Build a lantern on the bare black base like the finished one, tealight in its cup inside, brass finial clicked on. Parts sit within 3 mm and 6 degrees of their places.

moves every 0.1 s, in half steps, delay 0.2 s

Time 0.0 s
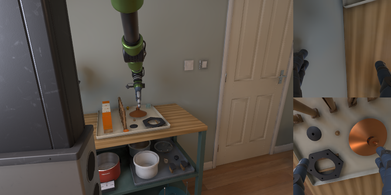C517 R484592515500600500491500600126t500425646i512574647m488574647e485506451 L364580529496588548507548412126t500575645i512426647m488426647e372517431

R500496496 L499498497
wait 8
L500498496
R500492500503500499500 L500496493502498501500
R499486509507500500500 L498494484505498503500
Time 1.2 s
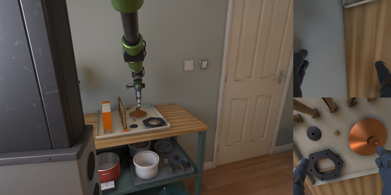C517 R484592515500600500491500600126t500425646i512574647m488574647e485505451 L364580529496588548507548412126t500575645i512426647m488426647e372517431

R498474525513500501500 L494490472507494507500
R498462544521500501500 L490486456510492511500t500496500i500504500m500504500
R499446564532500502500 L481474433515490517500t500488500i500512500m500512500
R500438578542502501500 L475464410519492519500t500488500i500512500m500512500
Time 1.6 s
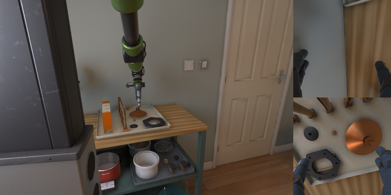C517 R484590518500600504491496600126t500425646i512574647m488574647e485506450 L363579527493587550508550414126t500575645i512426647m488426647e372519428

R502440570549502501500 L467452388521496523500t500489500i500511500m500511500
R504446553551502502500 L461444372522502526500t500489500i500511500m500511500
R505456522548502503500 L455438359518510528500t500489500i500511500m500511500
R507464500546502503500 L451436354514518530500t500489500i500511500m500511500
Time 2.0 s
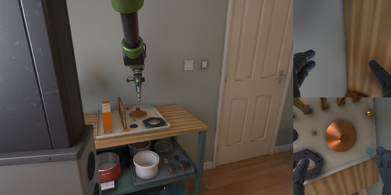C517 R484581531499597526492474596126t500425646i512574647m488574647e485510448 L359573514483580557505559419103t500561646i512441647m488441647e374530413

R506470475541504503500 L448436352506530532500t500489499i500511498m500511498
R508472458539504502500 L447442357499540535500t500489494i500511493m500511493
R508472439537504502500 L449454365490546534500t500488489i500512488m500512488
R509470423535504501500 L452468374481550533500t500491490i500507493m500507493
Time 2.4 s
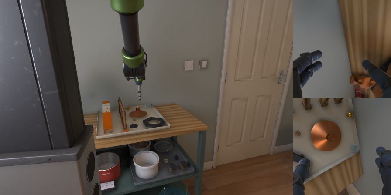C517 R485575532499587549494451587126t500425646i512574647m488574647e486521435 L351563491477572565487564424074t500547645i512455646m488455646e375539389

R509466408532504502500 L455482385472552532500t500490498i500507499m500507499
R509460397532504502500 L458492395464552529500t500499496i500502496m500502496
R509454387529504502500 L460500400459552526500t500494498i500504498m500504498
R509448379529504502500 L461506401456550524500t500483492i500513496m500513496
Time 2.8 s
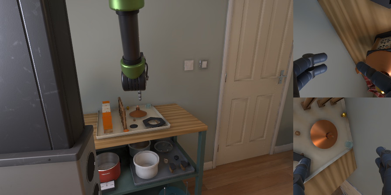C517 R486570520499577564496436577126t500425646i512574647m488574647e487533416 L343558472482575564455552427051t500534637i512466638m488466638e376541372

R506442376528504501500 L460512403454550520500t500499499i500500499m500500499
R506438376525504502500 L460516403449550517500t500493496i500506497m500506497
R505434377523504501500 L460518403445550515500t500510499i500494497m500494497
R505432382521502501500 L460518403444548514500
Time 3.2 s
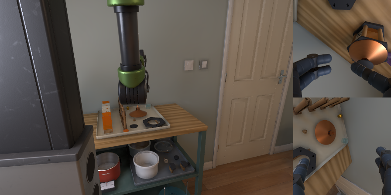C517 R488562502500565576499424565126t500425646i512574647m488574647e487540392 L337559456488586549430528434036t500526632i512472634m488472634e378542365

R502438397518502502500 L464514412447542509500
R501446413513502501500 L470512424453534506500
R501460436509502501500 L477508443465524503500
R501472458507500500500 L484506461476516504500
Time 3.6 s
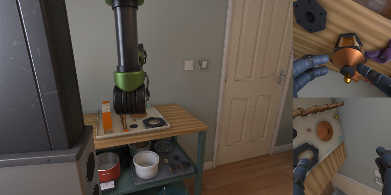C517 R488551484501557582500418557126t500425646i512574647m488574647e487541371 L331562441492597524414505449048t500533630i512468631m488468631e379541363

R501484477504500500500 L491502477486510503500
hold
hold
hold
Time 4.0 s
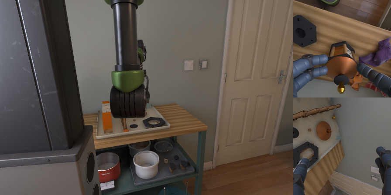C517 R488547477501553584501416553126t500425646i512574647m488574647e487540362 L328563435492599512409498458049t500534630i512468631m488468631e380541362

L501498498
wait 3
R500498496 L502498497
hold
hold
R500498496
L499498497
hold
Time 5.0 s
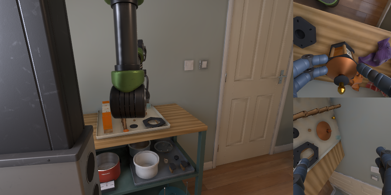C517 R488547477501553585501415553126t500425646i512574647m488574647e487540362 L328563434492599511409497458049t500534630i512468631m488468631e380541362

hold
B500498500
B502494499
B504486499
B506478498
B508471498
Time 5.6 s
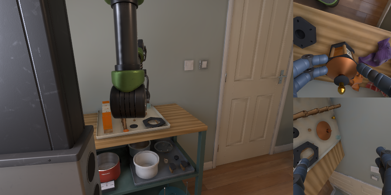C517 R489546477501553585501415553126t500425646i512574647m488574647e488540362 L329563435492599511409497458049t500534630i512468631m488468631e380541362

B510464497
B512458496
B513452495
B515447495
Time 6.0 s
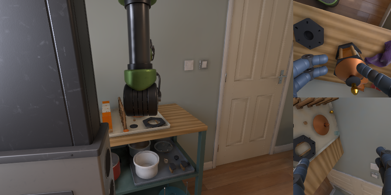C517 R500546480502553585501415553126t500425646i512574647m488574647e499540366 L340563439492599511409497459049t500534630i512468631m488468631e391541367

B516441495
B517437495
B518434494
B519431494
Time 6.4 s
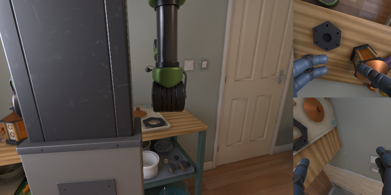C517 R523546487503553585502415553126t500425646i512574647m488574647e520540372 L362563448492599511408497460049t500534630i512468631m488468631e413541375

B520429494
B520428494
B520428493
B519428493
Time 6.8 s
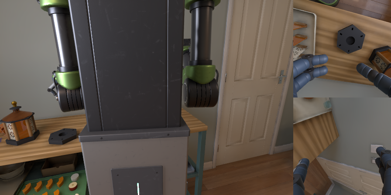C517 R554546496504553584503415553126t500425646i512574647m488574647e548540381 L392563460492599512408497462049t500534630i512468631m488468631e441541386

B519430494
B519432494
B518435494
B517438494
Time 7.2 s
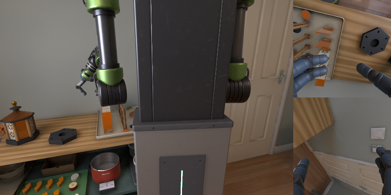C517 R586547504506553584504415553126t500425646i512574647m488574647e578540389 L424563471492599512407497463049t500534630i512468631m488468631e471541396

B516443495
B515447496
B513453496
B511459496
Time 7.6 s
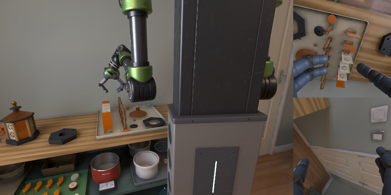C517 R614547511507553584505415553126t500425646i512574647m488574647e604540396 L451563481492599512406497465049t500534630i512468631m488468631e497541405

B509466497
B507473498
B505480498
B504487499
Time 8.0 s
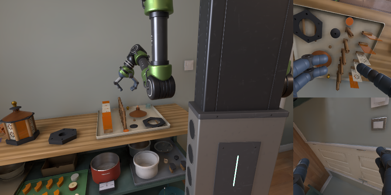C517 R633547515508553584506415553126t500425646i512574647m488574647e621540401 L470563487492599512406497466049t500534630i512468631m488468631e514541410

hold
hold
hold
hold
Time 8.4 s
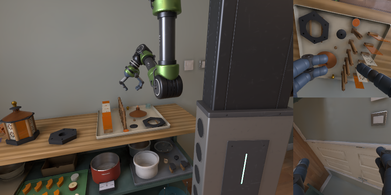C517 R639547517508553584506415553126t500425646i512574647m488574647e628540402 L476563489492599512406497466049t500534630i512468631m488468631e521541412

hold
hold
hold
hold
